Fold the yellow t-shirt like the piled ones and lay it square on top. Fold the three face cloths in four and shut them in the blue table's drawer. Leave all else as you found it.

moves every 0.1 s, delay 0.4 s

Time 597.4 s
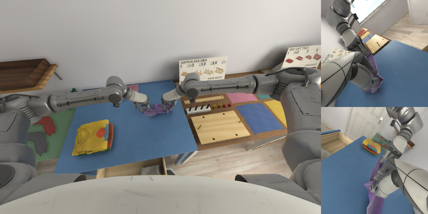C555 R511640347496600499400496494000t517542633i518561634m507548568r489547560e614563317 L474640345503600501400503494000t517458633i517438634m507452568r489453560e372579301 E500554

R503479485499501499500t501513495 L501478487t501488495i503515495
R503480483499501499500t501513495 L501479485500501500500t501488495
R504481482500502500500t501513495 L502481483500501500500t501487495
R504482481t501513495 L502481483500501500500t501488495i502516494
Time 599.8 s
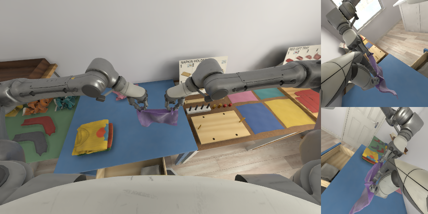C555 R514610326496600499400496501000t517542633i518562634m507548568r489547560e626546309 L476610327504600500400504501000t517457633i517436635m507452568r489453560e366562300 E500554

Rt501513495 Lt501488495
Rt501513495 Lt501488496
Rt501513495 Lt501488496
Rt501513495 Lt501488496
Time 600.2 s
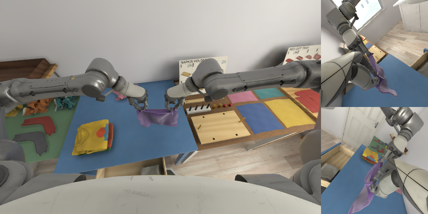C555 R514610326496600499400496501000t517542633i518562634m507548568r489547560e626546309 L476610327504600500400504501000t517457633i517437635m507452568r489453560e366562300 E500554

Rt501513495 Lt501488495 B499500500
Rt501513495 Lt501488495 B492501504
Rt501513495 Lt501488495 B480502509
Rt501513495 Lt501488495 B466504515
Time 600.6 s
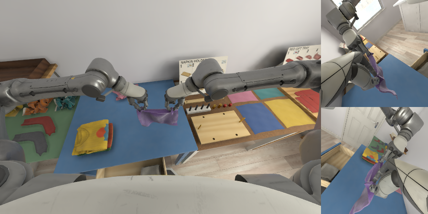C555 R514610326496600499400496501000t517542633i518562634m507548568r489547560e626546309 L476610327504600500400504501000t517457633i517436635m507452568r489453560e366562300 E500554

Rt501513495 Lt501488495 B454505520
R499498494t501513495 Lt501488495 B445506525
Rt501513495 Lt501488495 B439506527
Rt501513495 Lt501488495 B437507528
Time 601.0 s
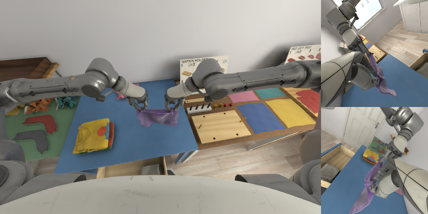C555 R514611325496600499400496501000t517542633i518562634m507548568r489547560e625546307 L476610326503600499400503501000t517457633i517436635m507452568r489453560e366562297 E500554

Rt501513495 Lt501487495 B439506528
Rt501513495 Lt501487496 B443506526
Rt501513495 Lt501488496 B450505523
Rt501513496 Lt501488495 B460504518
